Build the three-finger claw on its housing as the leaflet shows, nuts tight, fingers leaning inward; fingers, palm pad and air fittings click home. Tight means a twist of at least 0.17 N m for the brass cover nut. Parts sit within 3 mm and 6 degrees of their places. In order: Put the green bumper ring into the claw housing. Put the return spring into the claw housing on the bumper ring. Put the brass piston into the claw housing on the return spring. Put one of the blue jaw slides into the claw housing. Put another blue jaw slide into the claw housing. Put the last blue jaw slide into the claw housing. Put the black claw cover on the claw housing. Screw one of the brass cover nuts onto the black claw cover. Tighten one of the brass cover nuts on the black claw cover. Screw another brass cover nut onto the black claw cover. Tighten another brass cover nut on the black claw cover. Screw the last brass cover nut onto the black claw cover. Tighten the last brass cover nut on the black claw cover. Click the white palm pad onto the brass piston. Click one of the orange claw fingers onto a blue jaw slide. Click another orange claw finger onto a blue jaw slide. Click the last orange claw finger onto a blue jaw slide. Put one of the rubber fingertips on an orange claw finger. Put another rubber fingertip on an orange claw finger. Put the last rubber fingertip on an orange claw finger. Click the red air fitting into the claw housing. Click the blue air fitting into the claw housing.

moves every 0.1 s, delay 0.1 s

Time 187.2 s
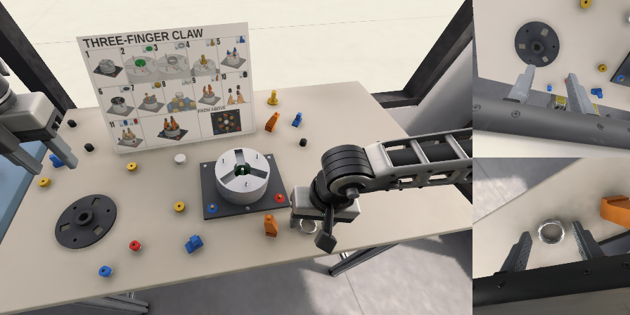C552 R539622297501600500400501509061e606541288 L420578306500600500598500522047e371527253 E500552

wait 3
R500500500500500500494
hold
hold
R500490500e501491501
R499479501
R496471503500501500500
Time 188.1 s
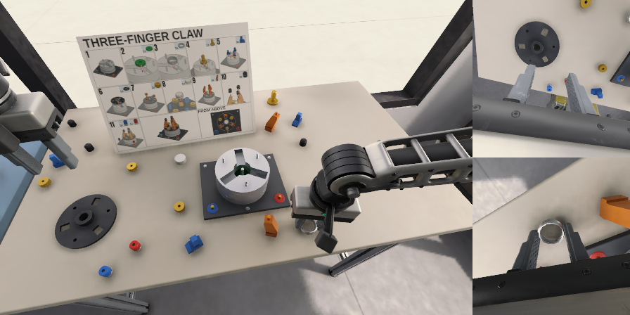C552 R539620297501600500400501509037e606540288 L420578306500600500598500522047e371527253 E500552

R493468505500503500500
R489469509500504500500
R485473512500504500500
R480478515500504500500
R477482518500505500500
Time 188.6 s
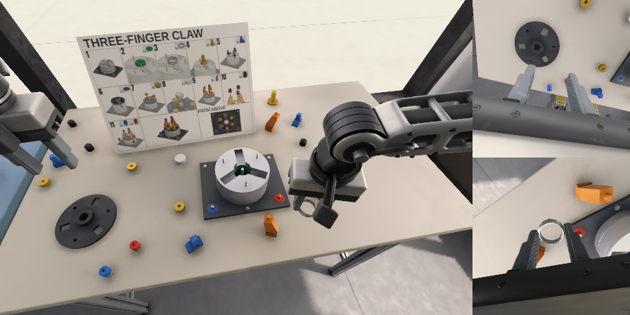C552 R534604301501600500401500514037e604532291 L420578306500600500598500522047e371527253 E500552

R473485521500506500500
R469488523500507501500
R466492526500508501500
R464495529500508500500e463497519
R463499529500506500500e462499517
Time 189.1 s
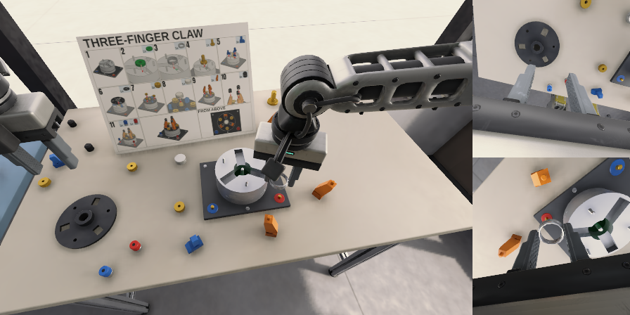C552 R521596311500600500403500525037e589530301 L420578306500600500598500522047e371527253 E500552

R464501528501505501500e463502514 L500500500
R473505520501503501500
R484507512
R494506506501501500500
hold
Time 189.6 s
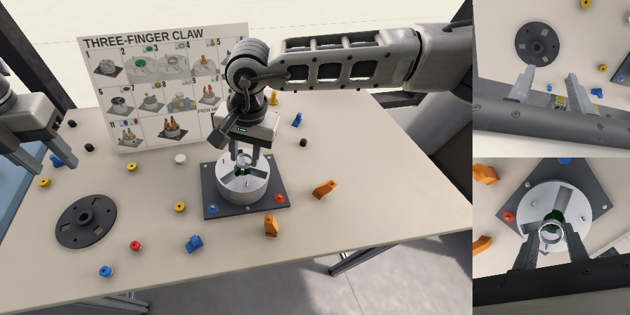C552 R502598325500600500406500534037e572531308 L420578306500600500598500522047e371527253 E500552

hold
hold
R500503500
R500506500
R500508500
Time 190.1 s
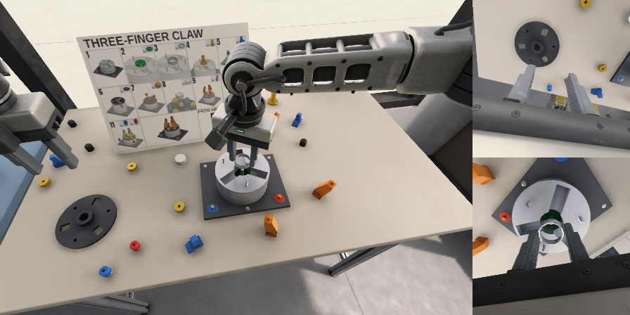C552 R502599326500600500406500535037e571531308 L420578306500600500598500522047e371527253 E500552

R500508500
R500508500
R500507500
R500506500
R500505500
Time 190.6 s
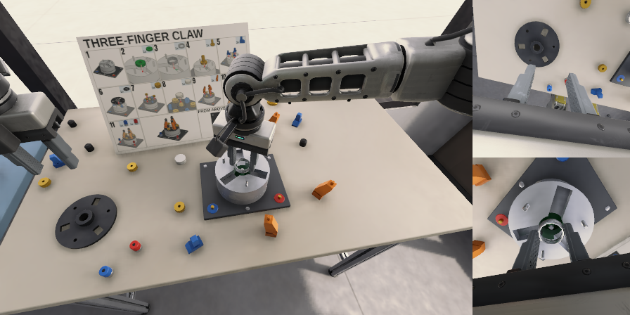C552 R502603326500600500406500535037e571534308 L420578306500600500598500522047e371527253 E500552

R500504500
R500503500
R500503500
R500503500
R500502500
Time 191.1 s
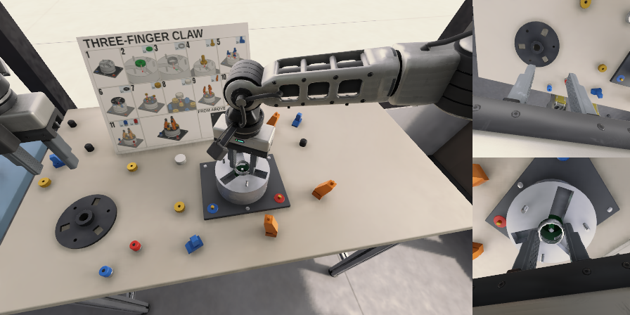C552 R502605326500600500406500535037e570535308 L420578306500600500598500522047e371527253 E500552

hold
hold
R500500500499500500510
hold
hold
hold
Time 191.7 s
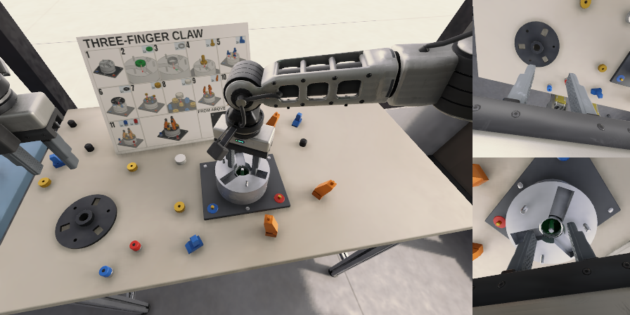C552 R502606326500600500406500535047e570535308 L420578306500600500598500522047e371527253 E500552

hold
hold
R500492500
R500482500
R500473500501500500500
R500470500
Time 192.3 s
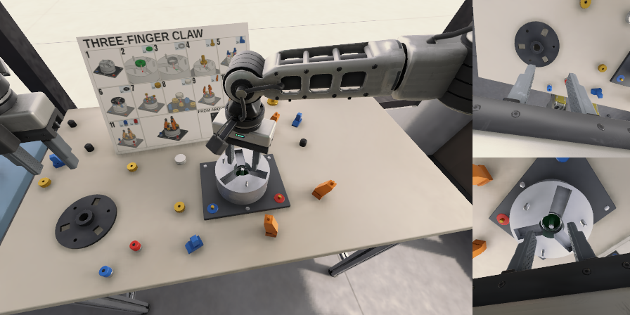C552 R502600326500600500406500535047e571533308 L420578306500600500598500522047e371527253 E500552

R500475500
R500484500
R501492500
hold
hold
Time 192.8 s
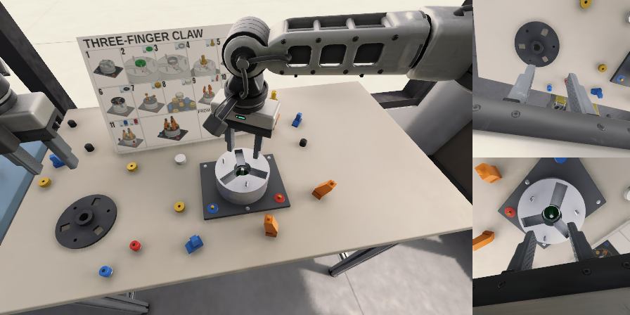C552 R502591326500600500406500535047e572528308 L420578306500600500598500522047e371527253 E500552

hold
B500500503
B500500513
B500500526
R498500499 B500500539
L499500499 B500500550
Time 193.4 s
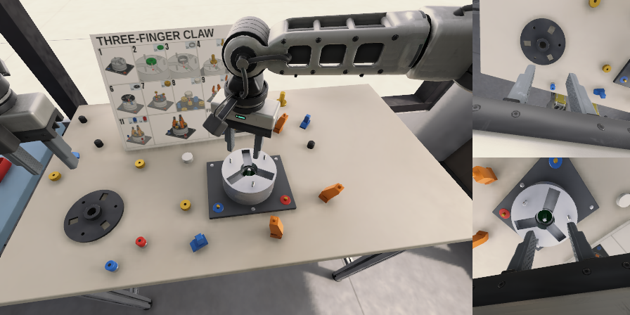C552 R502591326500600500406500534047e573528307 L420578306500600500598500522047e371527255 E500552

R499500500 L499500499 B500500559
B500500566
B500500571
B500500573
B500500572
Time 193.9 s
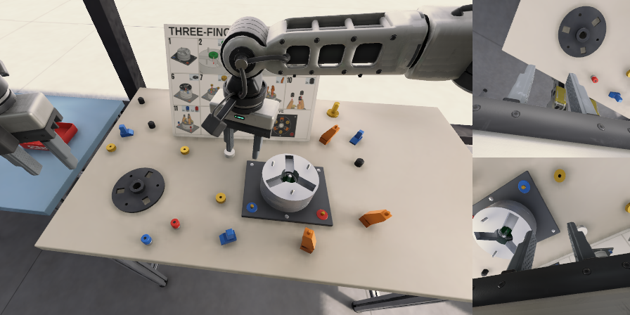C552 R502591326500600500406500534047e571528308 L420578306500600500598500522047e371527253 E500552

B500500568
R500500500 B500500563
L500500500 B500500555
B500500544
R501500500 B500500531
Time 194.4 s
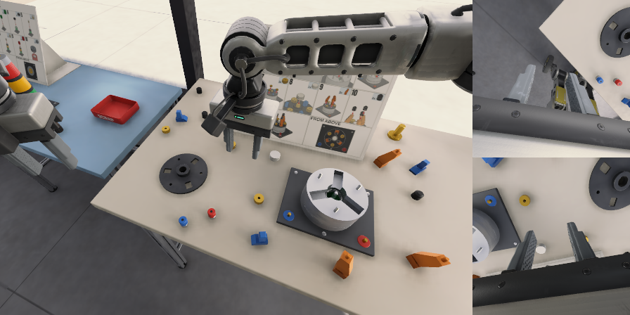C552 R502591326500600500406500534047e573528307 L420578306500600500598500522047e372527255 E500552

B500500519
L501500501
R501500500 L501500501
hold
hold
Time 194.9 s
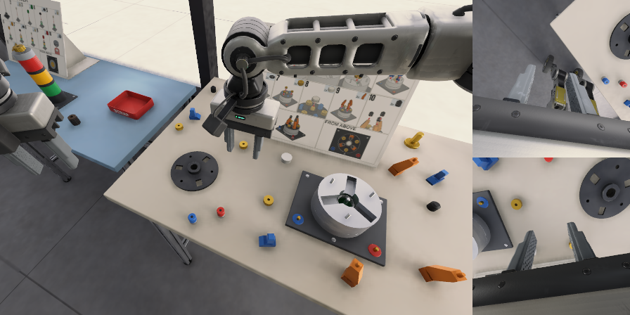C552 R502591326500600500406500535047e572528308 L420578306500600500598500522047e371527253 E500552

hold
R502490500500504500500
R506479499499508500500
R514472498499511501500
R523471498499514501493
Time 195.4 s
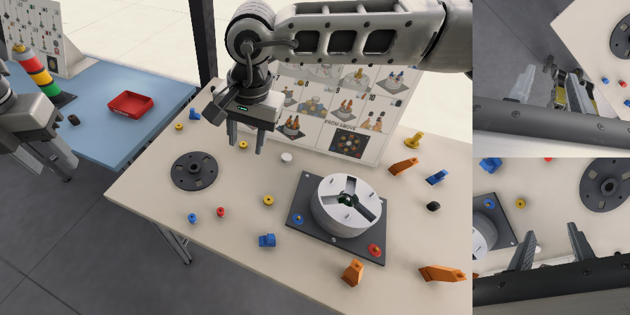C552 R504585325500600500409500542047e573525307 L420578306500600500598500522047e371527253 E500552

R535471497498519501500
R544474496498523501500
R551479497498527501500
R553484498497531502500
R551489499497532503500
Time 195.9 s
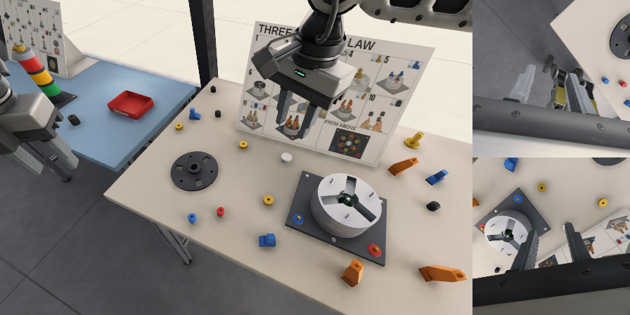C552 R527571324496600498436499576040e593520298 L420578306500600500598500522047e371527253 E500552

R547492500498532502500e537498468
R544494502499533502500
R541495503499533502500
R539496505499533503500
R538497507500533503500
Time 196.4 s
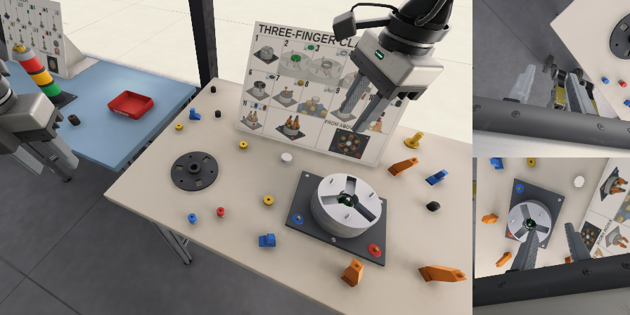C552 R550567324490599499487500599040e612520281 L420578306500600500598500522047e371527253 E500552

R537498508501533503500
R536498509501533503500
R536498510501533502500
R537499512501533502500
R537500513502532502500
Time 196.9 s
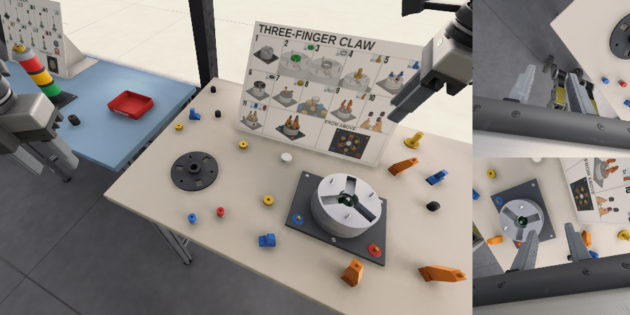C552 R572566330486599509555500583040e621523268 L420578306500600500598500522047e371527253 E500552

R538500514502532502500
R539500517502533502500e504499489
R540501519503533501500
R543501521503533500500
R546503524503533500500
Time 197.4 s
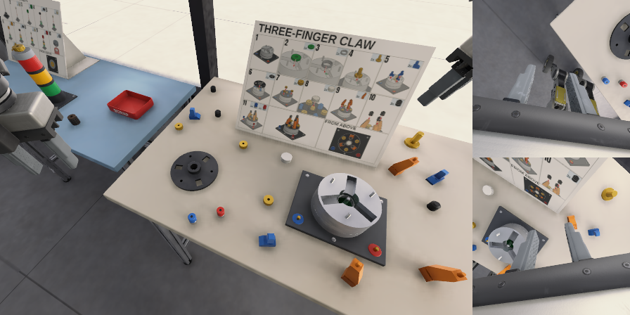C552 R594565339492597521594500534040e624523261 L420578306500600500598500522047e371527253 E500552

R548505528503532500500
R550506530503530500500
R551510531503528499500
R548514531503525498500
R538521525502520498500
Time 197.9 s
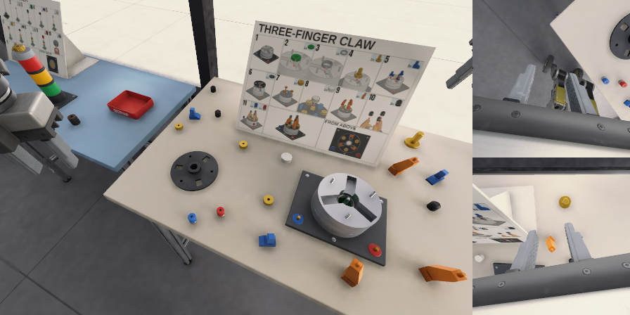C552 R622569355506596526597501477040e621524267 L420578306500600500598500522047e371527253 E500552

R527529518502515499500
R514541510502508499500e495509510
R504550504501502499500
R500552501
R499550500500500500500
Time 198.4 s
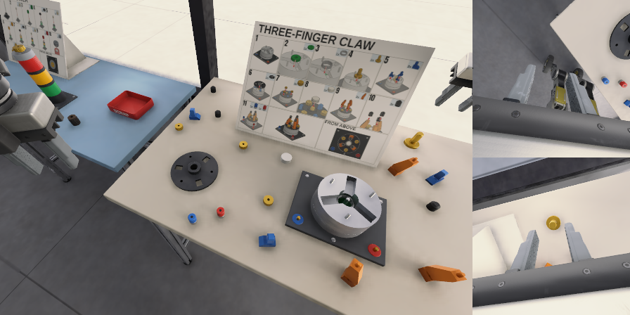C552 R632588362512596527591500458040e617529275 L420578306500600500598500522047e371527253 E500552

R499538500
R499524500
R499511500
hold
hold
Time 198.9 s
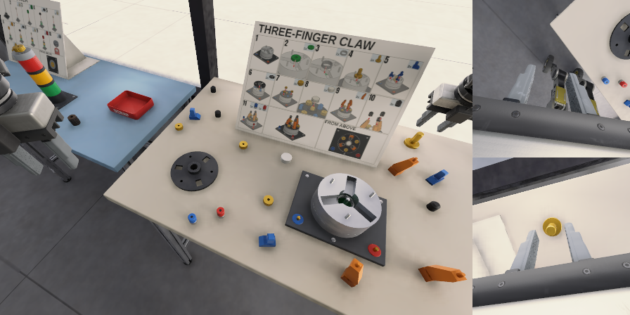C552 R632605362512596527591500458040e616536277 L420578306500600500598500522047e371527253 E500552

R498504500
R497509500
R498512500
R500513500
R500514501
R500514500
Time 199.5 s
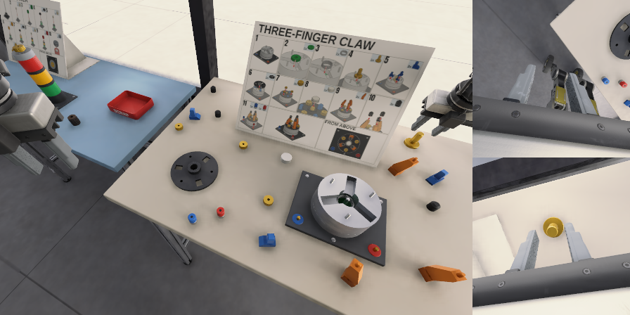C552 R631610362512596527591500458040e615537278 L420578306500600500598500522047e371527253 E500552

R500511500
R500508500
R500505500
R500503500
hold
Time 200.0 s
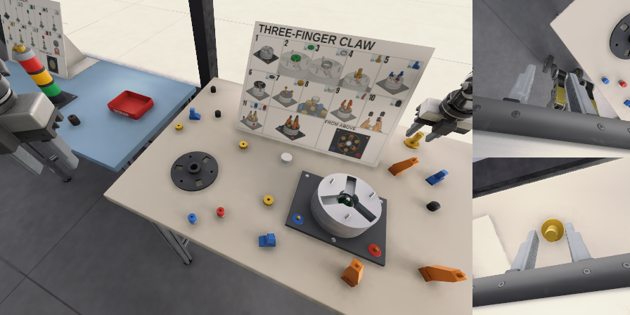C552 R631616362512596527591500458040e613540279 L420578306500600500598500522047e371527253 E500552

hold
R500500500500499500460
hold
hold
hold
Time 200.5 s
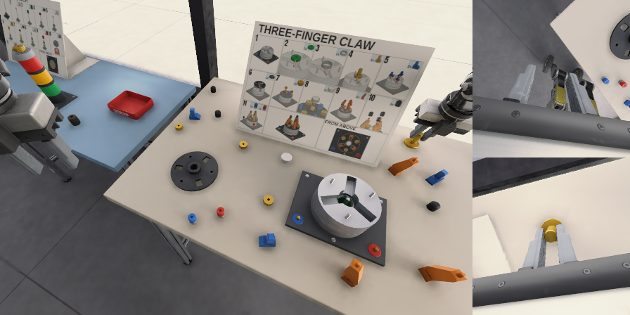C552 R631616362512596527591500459017e613540280 L420578306500600500598500522047e371527253 E500552

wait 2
R500490500
R500477500
R500460500
R499450499
R496448498500497500500
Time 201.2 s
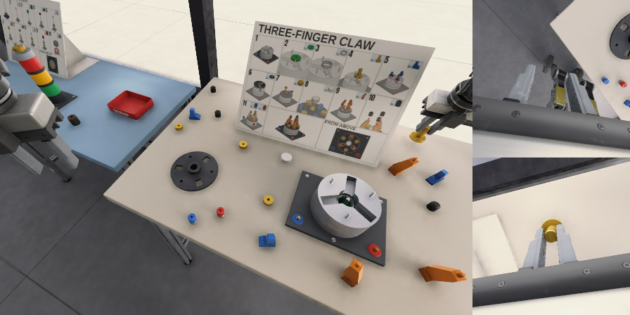C552 R631607362512596527591500459017e615536277 L420578306500600500598500522047e371527253 E500552

R491453495500492500500
R482462487500488500500
R472471480500484500500
R462481473500478500500
R456489468499473500500
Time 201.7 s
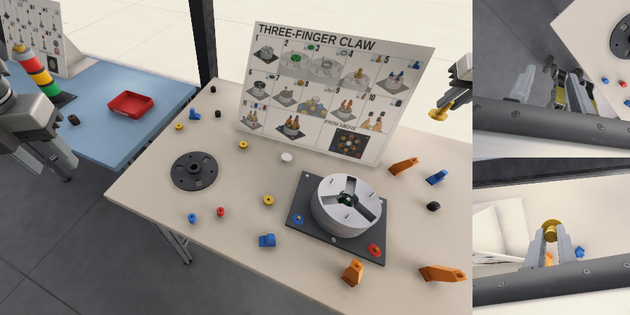C552 R623583356508595529597500476017e621528268 L420578306500600500598500522047e371527253 E500552

R455496467499469500500
R456499468500467501500
R458501469499466501500
R459501470499466501500
R460501470499465501500
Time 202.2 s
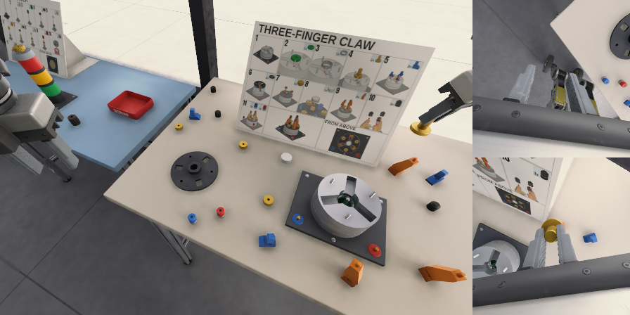C552 R602580340493595529596499527017e626529254 L420578306500600500598500522047e371527253 E500552

R460501470500465500500
R458500468500466500500
R456501466499467501500
R454504464499469501500e500497501 Le501500500
R455509464499472500500
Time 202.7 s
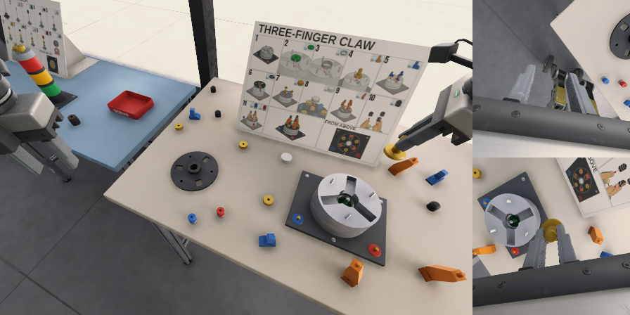C552 R577581321476596517555499583017e627529250 L420578306500600500598500522047e371527253 E500552

R462517470500478500500
R472524478499484501500
R484524487499489501500
R493520494500493500500
R499511498
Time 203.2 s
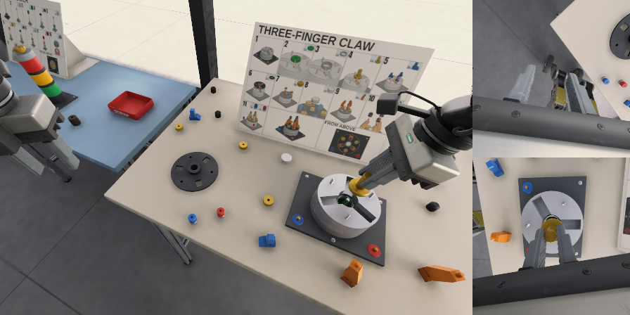C552 R559591307472596506520500598017e627531254 L420579306500600500598500522047e371528253 E500552

R500503500500499500500
hold
hold
hold
R500502500500500501500
R499504500
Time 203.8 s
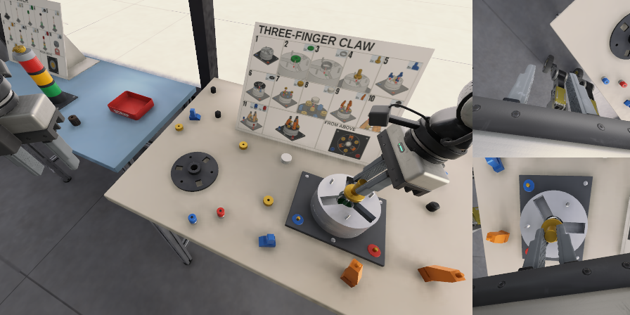C552 R559594306472596505517500599017e626531254 L420579306500600500598500522047e371528253 E500552

R499505500
R499505500
R500505500
R500505500
R500505500
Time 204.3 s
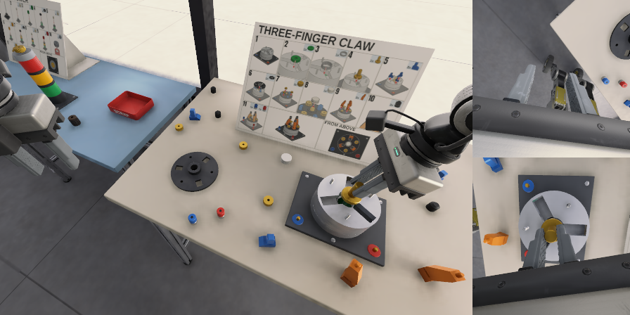C552 R558596306471596505517500599017e626532255 L420579306500600500598500522047e371528253 E500552

R500505500
R500504500
R500504500
R500504500
R500505500
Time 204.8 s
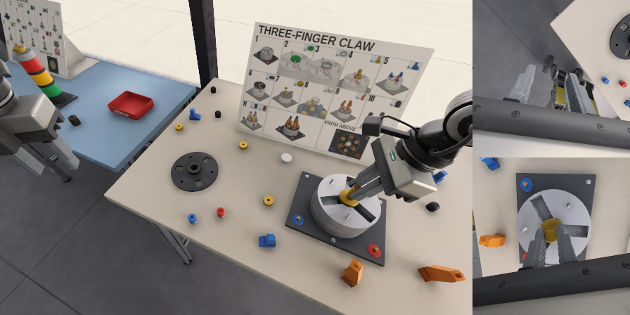C552 R559600306471596505517500599017e626533255 L420579306500600500598500522047e371528253 E500552

R500505500
R500505500
R500505500
R500505500
R500503500
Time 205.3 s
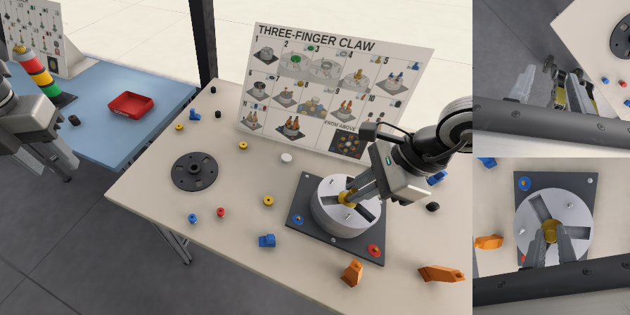C552 R558603306471596505517500599017e626533256 L420579306500600500598500522047e371528253 E500552

R500501500
hold
hold
R500500500500500500510
R500500500500500500509
hold
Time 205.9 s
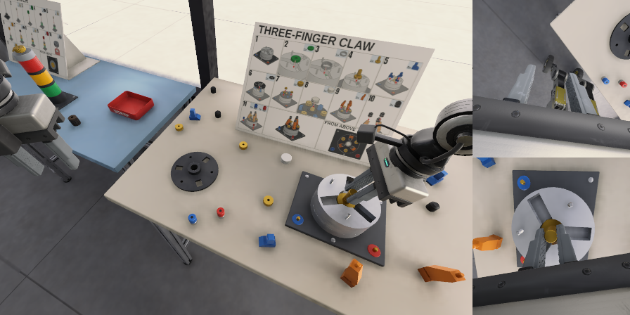C552 R558604306471596505517500599025e626534256 L420579306500600500598500522047e371528253 E500552

hold
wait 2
R500491500
R501482500
R506484502
R513491504500499500500
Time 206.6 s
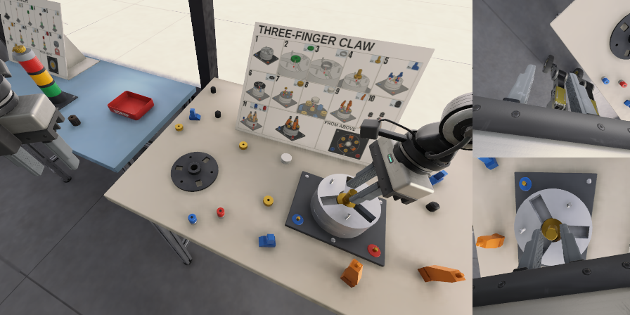C552 R559600306471596505517500599026e626533255 L420579306500600500598500522047e371528253 E500552

R526496509500497499500
R540499513500494497510
R549500515500491495500
R555502517499488493500
R557503518500486492500
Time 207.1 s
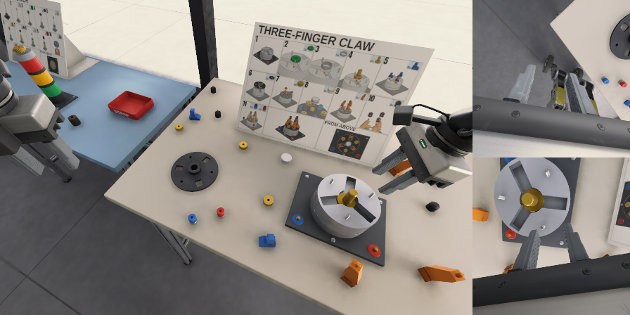C552 R576597312475597502508500600036e627532250 L420579306500600500598500522047e371528253 E500552

R557503518501484491500
R558504518501483491500
R557506519501482491500e498497511 Le501500500
R555508518502484491500e498498512
R553510518502487492500e497500512
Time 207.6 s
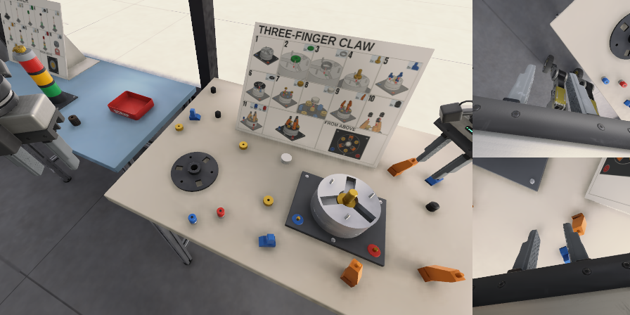C552 R607599322489599498478500597036e627532253 L420579306500600500598500522047e371528253 E500552

R545513515502491494500e497501513
R535515513502493496500e496502513
R523515509501495497500
R513515505501497498500
R505509502
